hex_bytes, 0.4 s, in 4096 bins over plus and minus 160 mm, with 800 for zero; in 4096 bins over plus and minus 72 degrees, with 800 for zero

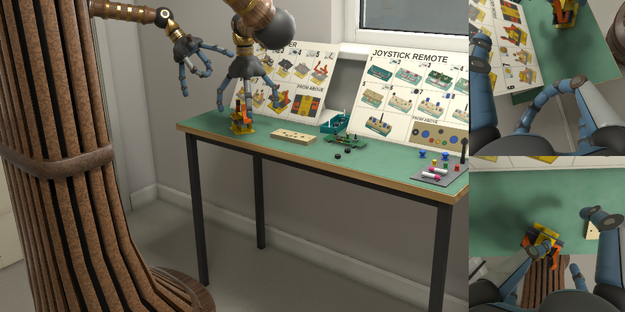R 18 540 1825, 1 100 0, 2 0 -100, 75, tips 0 0 178, 95 0 179, 0 95 179, -94 0 179. L -128 481 2054, 57 79 -23, -38 0 -92, 0, tips 0 8 162, 131 0 169, 0 -8 162, -131 0 169. Base. Camera 629, -2 37 93, 100 6 0

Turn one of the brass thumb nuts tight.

8057FC863803803B2E9E2800800800800800800800800800800800800800800800800800800FFF800800800800800800800800800800800800800800800
